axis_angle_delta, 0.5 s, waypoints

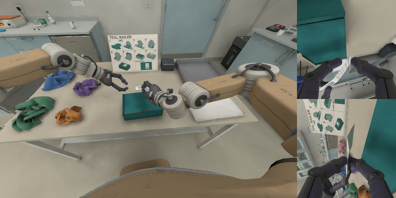R 470 -51 195, 85 34 -40, -42 0 -91, 0, tips 0 -6 146, 0 7 147. L 538 44 169, 15 -67 -72, 98 0 21, 16, tips 0 16 146, 0 -16 147. Base. Head -10 50. Camera 93 -12 560, 63 -11 -77, -17 -99 0

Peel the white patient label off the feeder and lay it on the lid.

right position: 0.6 -0.2 -0.3; rotation: 0.05 0.99 -0.09 0.3; thumb: 0.0 0.7 -0.3; index: 0.0 -1.0 -0.4
left position: 0.5 -0.2 -0.3; rotation: 0.12 0.97 0.21 0.3; gripper: 1.6; index: 0.0 0.0 0.0
base: -1.0 0.6 -1.5
